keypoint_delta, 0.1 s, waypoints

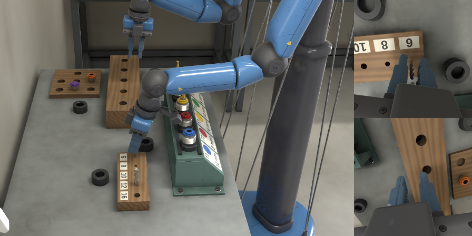R -112 750 1545, -10 99 -4, -99 -10 -2, 22. L -90 876 1192, -26 97 4, 17 0 99, 19. Base. Camera 947, 2 54 84, 100 -4 0

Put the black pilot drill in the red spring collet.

R500499500500501499500501499 L499500499498499483505499520 B500499500
